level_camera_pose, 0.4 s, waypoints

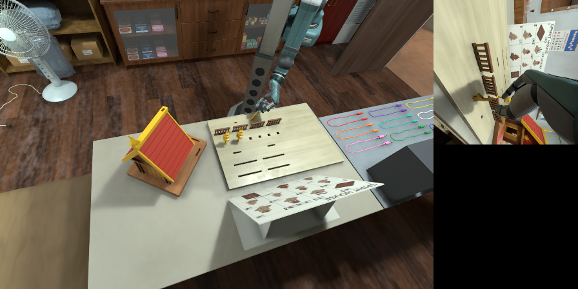R 261 682 664, -68 71 -20, 28 0 -96, 9, tips 15 30 124, 15 64 126, 6 43 74. Base. Camera 1588, 7 84 54, 100 -8 0
R565670416432571480528500404009t500500500i500500500m500500500 B500500500

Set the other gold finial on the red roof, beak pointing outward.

R565682416432571481528500404008t500499500
